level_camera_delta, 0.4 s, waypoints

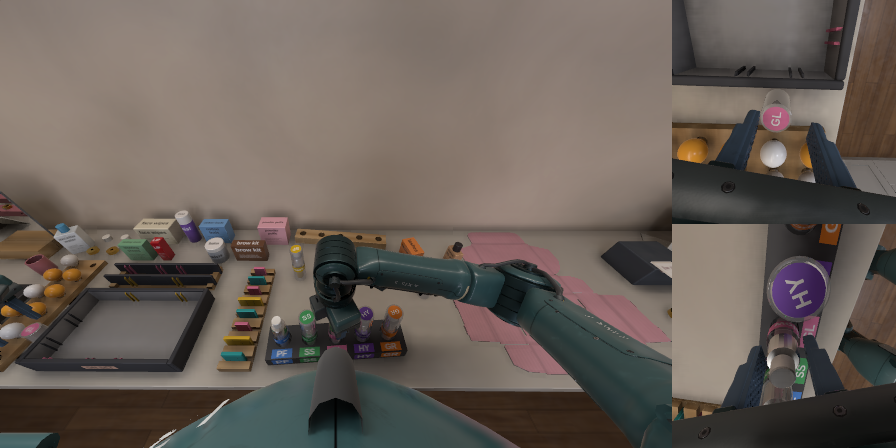R -1 472 218, 0 100 1, 41 1 -91, 38. L -687 484 213, -1 100 -1, -20 -1 -98, 48. Base. Head 0 41. Camera 1407, 0 66 75, 100 0 0

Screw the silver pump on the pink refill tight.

R500498501500410499500 L500500500 B500500500
